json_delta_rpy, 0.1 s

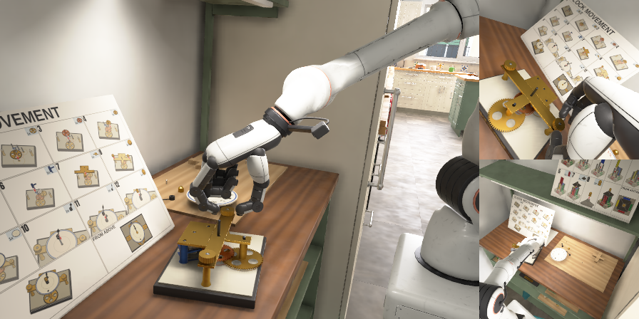R 503 285 61, 6 3 -100, 79 61 7, 16, tips 24 40 155, 24 93 156, 9 62 105, -14 57 94, -31 55 85. Camera 185 929 390, 40 -87 -29, -90 -44 7

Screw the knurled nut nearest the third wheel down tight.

{"arm": {"position": {"x": 0.3, "y": 0.0, "z": 0.4}, "rotation": {"roll": -0.1, "pitch": -0.1, "yaw": 2.8}}}
